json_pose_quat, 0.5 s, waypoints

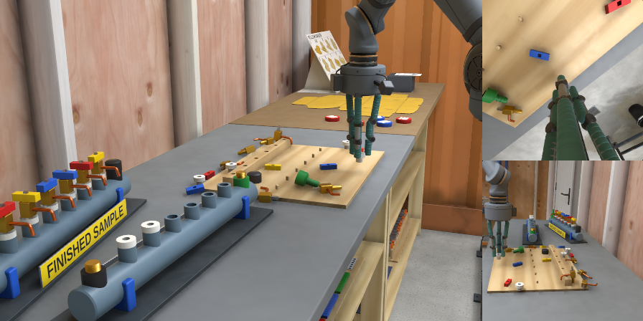R 441 -418 64, 1 0 -100, 0 -100 0, 24. Base. Camera 178 859 397, 39 -88 -27, -92 -40 -2
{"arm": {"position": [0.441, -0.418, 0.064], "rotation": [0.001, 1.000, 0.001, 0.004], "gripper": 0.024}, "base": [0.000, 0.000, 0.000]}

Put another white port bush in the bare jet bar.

{"arm": {"position": [0.493, -0.237, 0.097], "rotation": [0.002, 1.000, -0.008, 0.000], "gripper": 0.000}}
